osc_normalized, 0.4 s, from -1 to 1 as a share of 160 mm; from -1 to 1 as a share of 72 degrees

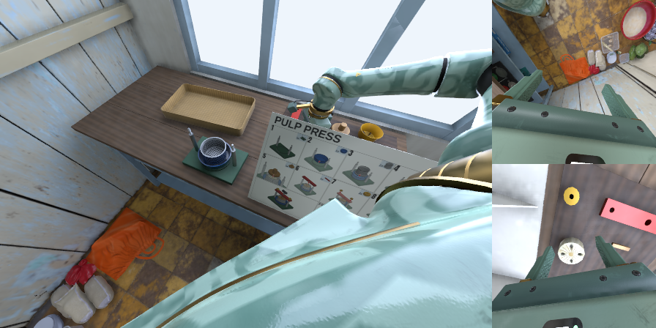R 406 -425 85, 0 1 -100, 93 -38 -1, 76. L 326 553 330, 0 0 -100, 0 100 0, 110. Base. Head -28 58. Camera 152 -33 558, 47 -25 -85, -47 -88 0

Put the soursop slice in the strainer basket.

[-0.156, -0.144, -0.087, 0.000, 0.000, 0.000, -0.38, 0.000, 0.000, 0.000, 0.000, 0.000, 0.000, -1.00, 0.000, 0.000, 0.000, 0.000, 0.000]
